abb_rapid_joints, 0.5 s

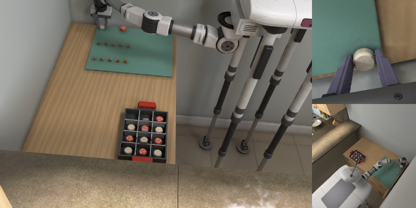R joints 2 95 96 45 78 83 -135, 877 -310 30, 2 -13 -99, 100 -2 2, 35. Torso joints 597. Base. Camera 602 1287 1140, -4 -68 -74, -100 -3 8
MoveAbsJ [1.7,94.8,96.4,44.7,77.5,82.8,-134.8], vmax, fine, tool0;
g_MoveTo 35.4;
Set_torso [597.0];
Set_base [0.0,0.0,0.0];

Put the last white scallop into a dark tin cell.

MoveAbsJ [1.7,95.4,96.2,44.7,77.3,83.4,-134.8], vmax, fine, tool0;
g_MoveTo 29.9;
